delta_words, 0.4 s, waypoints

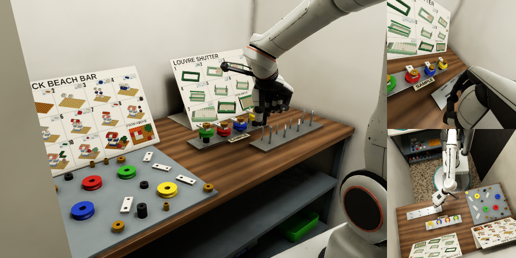R 227 396 921, 0 100 0, 51 0 86, 7, tips 24 45 154, 25 84 157, 9 64 89, -15 61 79, -31 60 72. Base. Camera 1330, 0 41 91, 100 1 0

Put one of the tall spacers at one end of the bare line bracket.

R right 44 down 10 away 41 tipaway 1 cw 2 tipright 1 close 7t500506498i501493497m500500500r500501500l501500500 B500500500
